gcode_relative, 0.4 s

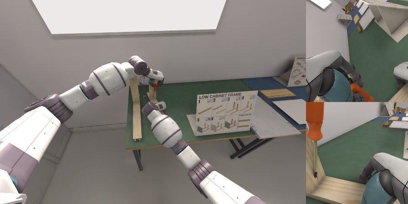R 752 -13 820, 50 21 -84, 38 -93 -1, 34, tips 22 20 153, 22 94 154, 9 55 79. L 792 7 1036, 39 7 -92, -29 96 -5, 11, tips 23 -43 152, 35 -76 155, 8 -73 153. Base. Head 2 46. Camera 125 2 1538, 69 3 -72, 4 -100 0

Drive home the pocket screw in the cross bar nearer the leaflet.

T1 G91 G1 X0.0 Y0.0 Z0.0 A0.0 B0.0 C0.0 S18.9
T2 G91 G1 X3.6 Y1.8 Z-4.0 A0.0 B0.5 C0.0 S0.0
